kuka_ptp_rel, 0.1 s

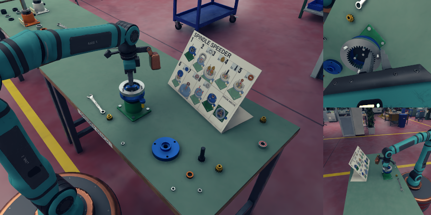R joints -18 -9 113 0 76 42, 533 153 137, -1 -1 -100, 41 91 -1, 20. Camera 118 -678 789, 43 61 -66, 82 -58 -1

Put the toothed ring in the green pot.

PTP_REL {A1 0.01, A2 0.07, A3 0.35, A4 0.00, A5 -0.42, A6 0.00}
GRIP(0.0)
